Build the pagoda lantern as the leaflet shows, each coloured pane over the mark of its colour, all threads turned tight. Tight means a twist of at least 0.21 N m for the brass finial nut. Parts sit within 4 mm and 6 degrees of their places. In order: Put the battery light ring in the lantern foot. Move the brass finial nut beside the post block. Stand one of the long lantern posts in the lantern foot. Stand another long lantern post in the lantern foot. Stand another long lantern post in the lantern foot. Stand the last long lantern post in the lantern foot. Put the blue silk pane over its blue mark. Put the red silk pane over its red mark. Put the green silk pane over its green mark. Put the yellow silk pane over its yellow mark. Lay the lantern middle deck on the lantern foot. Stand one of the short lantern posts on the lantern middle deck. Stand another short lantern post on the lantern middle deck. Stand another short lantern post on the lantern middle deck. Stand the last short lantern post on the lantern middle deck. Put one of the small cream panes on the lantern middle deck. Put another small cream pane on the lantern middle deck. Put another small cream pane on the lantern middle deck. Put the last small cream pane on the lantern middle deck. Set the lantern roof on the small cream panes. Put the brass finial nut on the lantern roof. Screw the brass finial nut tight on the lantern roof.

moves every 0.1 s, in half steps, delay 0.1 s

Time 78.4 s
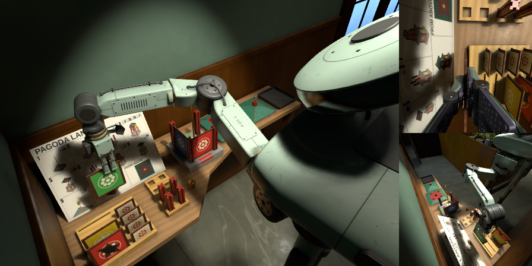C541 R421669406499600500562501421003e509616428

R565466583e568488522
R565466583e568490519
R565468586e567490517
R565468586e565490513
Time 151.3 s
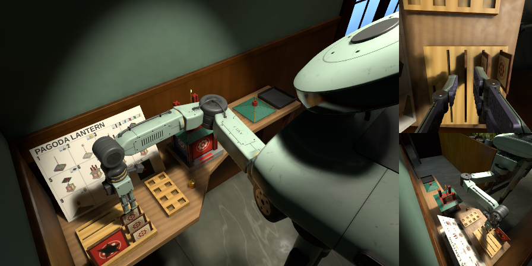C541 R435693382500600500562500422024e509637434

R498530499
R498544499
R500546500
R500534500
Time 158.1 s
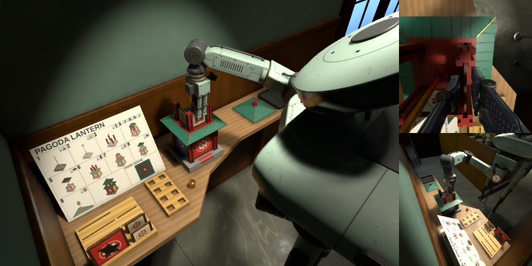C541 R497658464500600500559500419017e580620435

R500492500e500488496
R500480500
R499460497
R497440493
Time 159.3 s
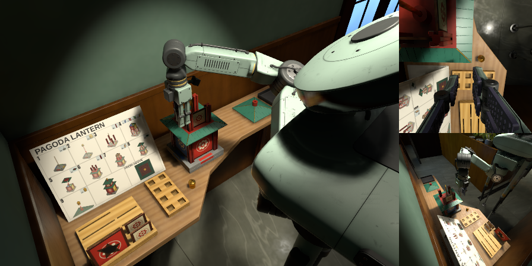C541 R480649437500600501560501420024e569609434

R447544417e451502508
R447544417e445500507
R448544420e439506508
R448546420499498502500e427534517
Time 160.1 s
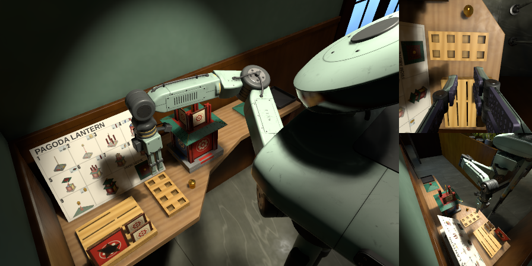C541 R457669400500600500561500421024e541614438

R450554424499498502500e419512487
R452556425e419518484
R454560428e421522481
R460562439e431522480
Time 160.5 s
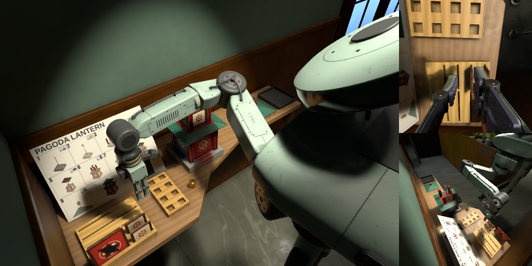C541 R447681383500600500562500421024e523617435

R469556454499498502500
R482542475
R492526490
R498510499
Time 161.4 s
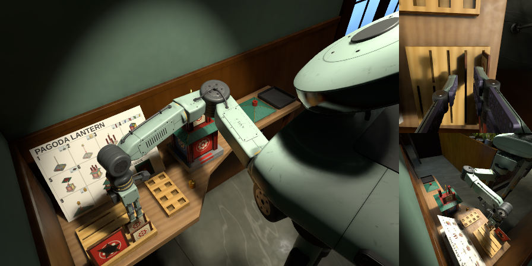C541 R441693375500600500562500422024e510623431

R501542498
R500546500e495518501
R500536500
R500520500500500500476
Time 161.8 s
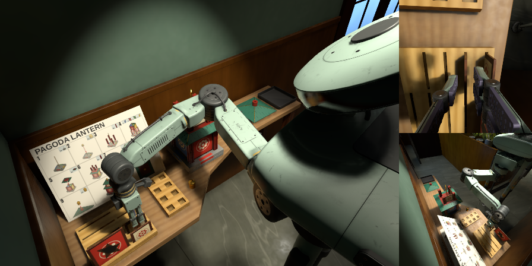C541 R441702374500600500562500422024e510627432

R500510500
hold
R500502500
hold
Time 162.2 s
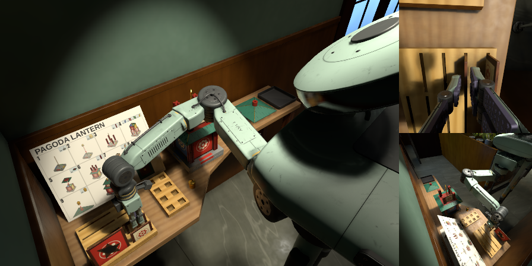C541 R441704374500600500562500422010e509628432

hold
hold
hold
hold
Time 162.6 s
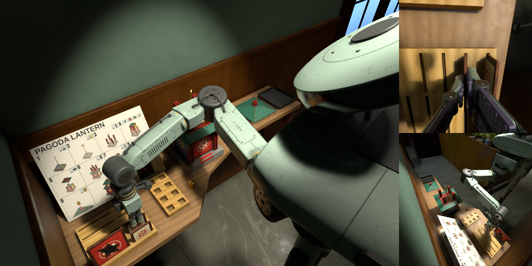C541 R441704374500600500562500422003e509628432

R500486500
R499470502
R499452509
R498440520e518470501
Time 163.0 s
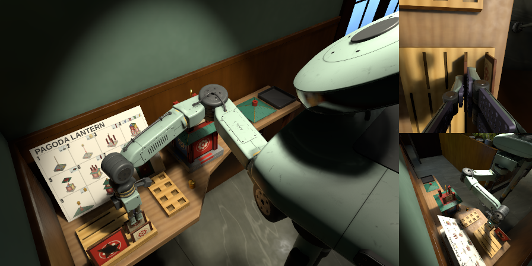C541 R441700375500600499562500422003e510627432

R497434545e530464504
R495434571
R494440585
R497444587
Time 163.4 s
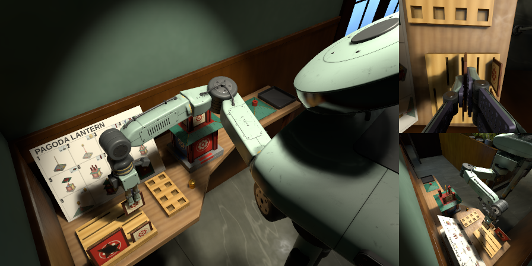C541 R440686386499600499562500422003e516621433

R505444589501502498500e543480510
R516444586e544478508
R524442584e551478507
R530444583e550482506
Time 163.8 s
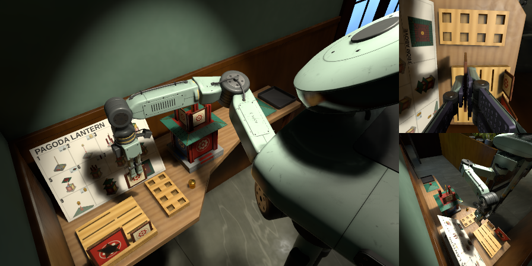C541 R442673406500600499561500421003e526617436

R532442582e551484505
R536442580500502500500e546484502
R541442580e547482500
R542442578e540482499
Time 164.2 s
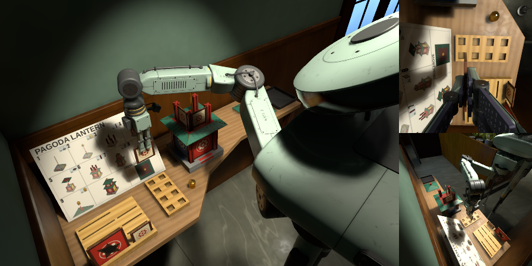C541 R448662421500600499561500421003e536614437

R544442578e537482497
R544442578e533484496
R545444576e531484495
R547442577501502498500e525482494
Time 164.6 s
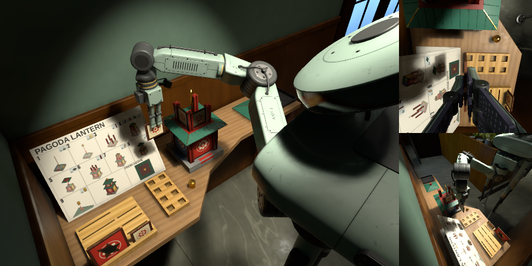C541 R459647441499600499561500421003e545610437

R546444574e521484492
R546446574e517484491
R549450578e512484491
R551454579e507486492
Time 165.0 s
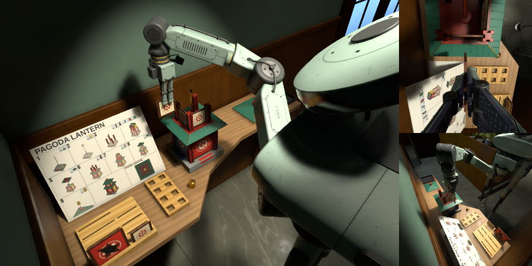C541 R469635457500600499560500420003e550607435

R552458585503502499500e503488495
R550470584e499492497
R546496574e502502501
R537520559e509512505
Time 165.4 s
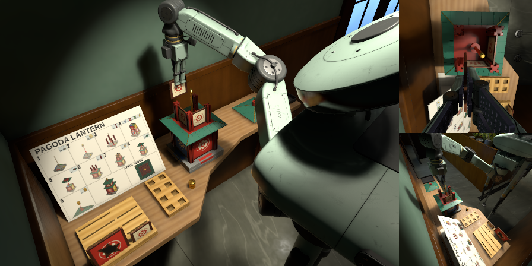C541 R480627475500600499560500420003e551604434

R522530537e512514507
R508530514500502500500
R501520503
hold
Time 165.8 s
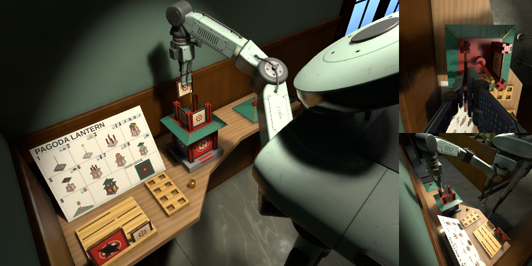C541 R484633482500600500559500419003e553607435

hold
hold
R498506499
R497514501
R499522502
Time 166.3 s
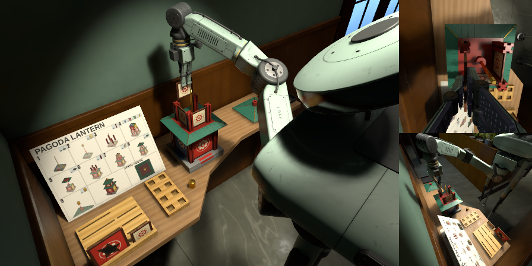C541 R484634482500600500559500419003e553608436

R500524500
R501516498
hold
hold
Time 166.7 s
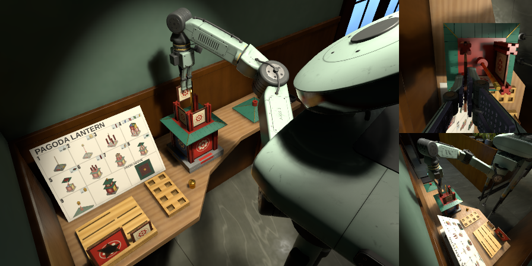C541 R484638482500600500559500419003e555610437

hold
R500514500
R500530500
R499548502e518518506
R499560502e519522507
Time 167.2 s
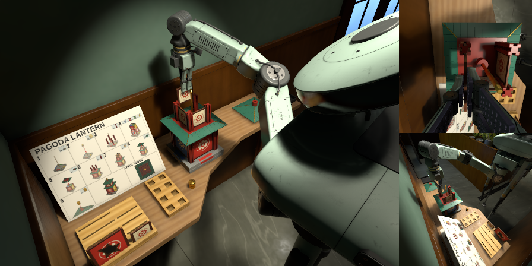C541 R484641482500600500559500419003e556612437

R500564500
R500558500
R500540500
R500524500
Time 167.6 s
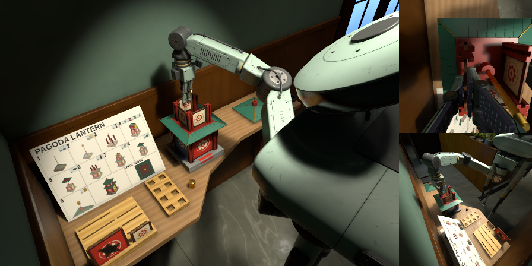C541 R484655482500600500559500419003e559618439

R500512500
hold
hold
R500502500501498498511
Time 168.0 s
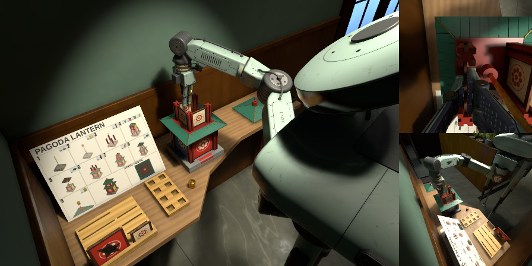C541 R484658482500600500559500419003e560620440

hold
R500502500500500500500
hold
hold
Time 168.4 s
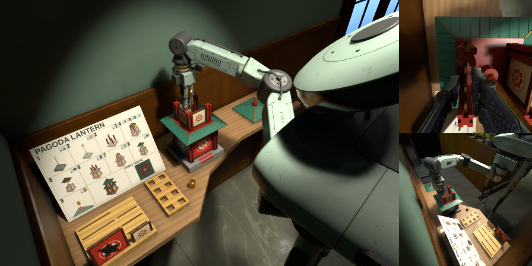C541 R484658482500600500559500419017e560620440

hold
R500492500
R500478500
R498456499e491474492
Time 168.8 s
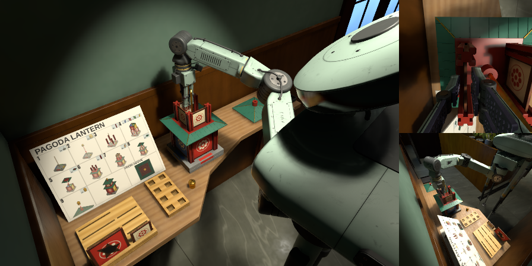C541 R484657482500600500559500419017e560620440

R497432498e484462488
R483422490e468460488
R461432476e453464488
R435456464500498500507e445476490
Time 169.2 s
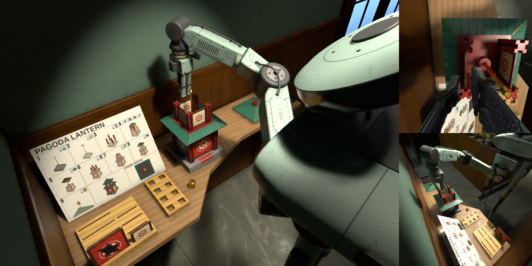C541 R481643480500600500559500419017e556613438

R418488453e442490496
R418520446e451504501
R425538434e466512503
R440544425e481516505
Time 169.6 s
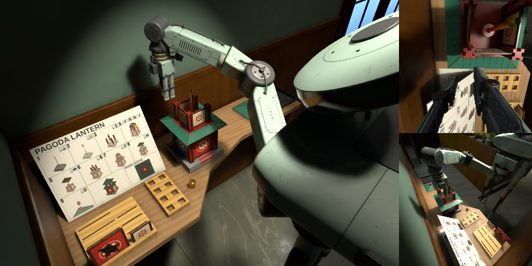C541 R464642469500600500560500420024e544610436

R454546414500498500500e492516505
R466548409e499516506
R473548409e501514505
R478548405
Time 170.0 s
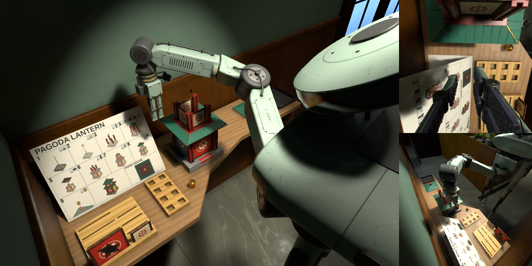C541 R455652450500600501561500420024e541613437

R482548405
R484546406
R486546406e487508502
R487548401e481508500
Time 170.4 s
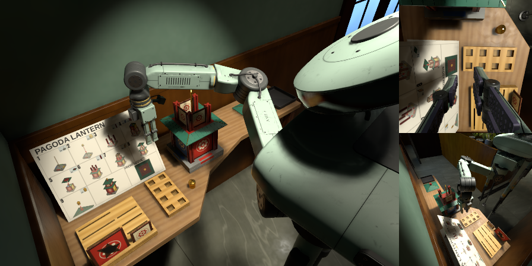C541 R451661432500600501561500420024e540617438

R489548402500498500500e477510500
R492546404e473508498
R492546404e467508497
R494546405e463510496
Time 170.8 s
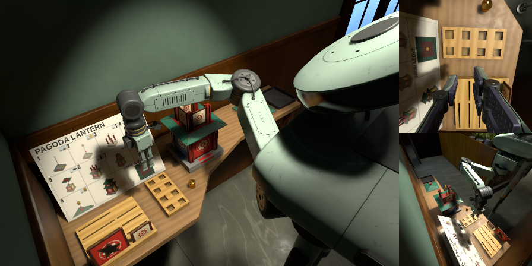C541 R449673408500600501561501421024e534618438

R495546404497498501500e457510493
R495546404e452510490
R495546404e445512486
R496542409e445510483
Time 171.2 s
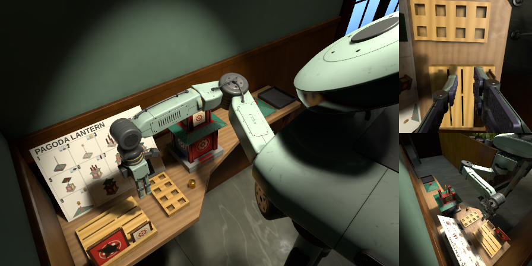C541 R448683387500600500562500421024e525620436

R498536422
R499530436
R498526445
R499518462
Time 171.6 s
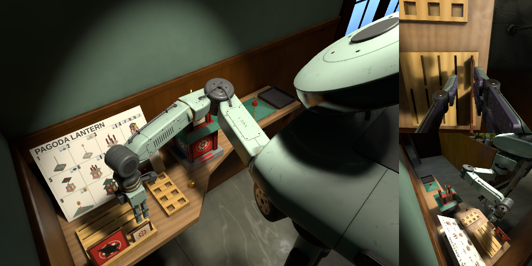C541 R447691370500600500562500421024e514622433

hold
R499500497
hold
hold
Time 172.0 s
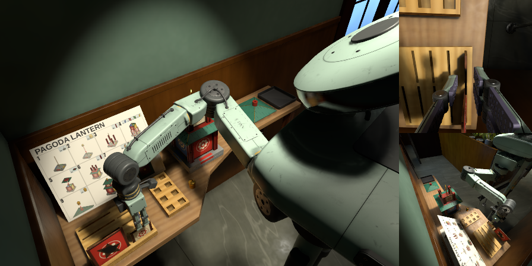C541 R447693367500600500562500421024e510623431

hold
R500514500500498500500
R498530499
R498542499e495514501
R500546500e495514501
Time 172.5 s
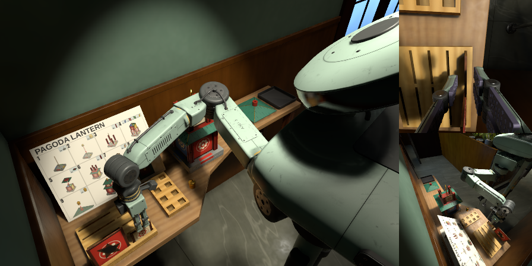C541 R447696367500600500563500422024e509625431

R502534501
R500520500499500502476
R500510500
R500504500
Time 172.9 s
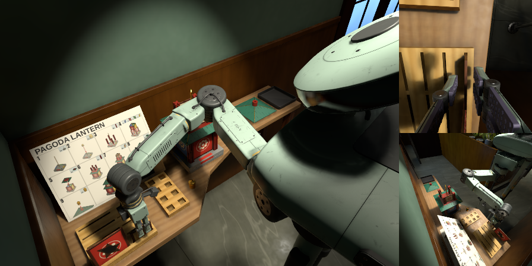C541 R447703367500600500563500422024e508628432

R500502500
hold
hold
hold
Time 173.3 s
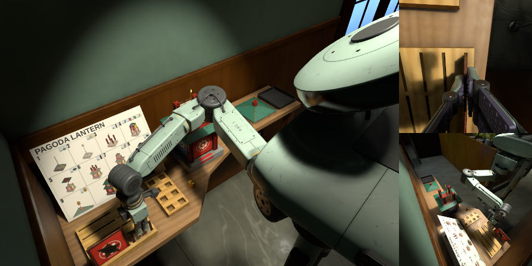C541 R447704367499600499563500422004e509628432

hold
R500486500
R502468501
R509448508501506498500
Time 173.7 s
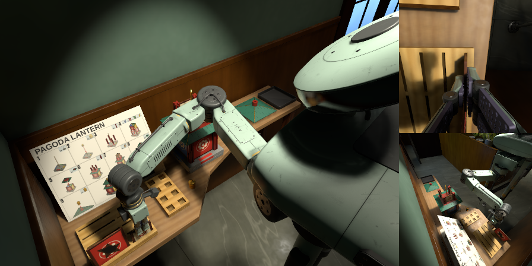C541 R447704367500600499563500422003e509628432

R520434517501514498500e532460505
R541434534500522500500e562454514
R561438553500528500500
R572446562500528500500
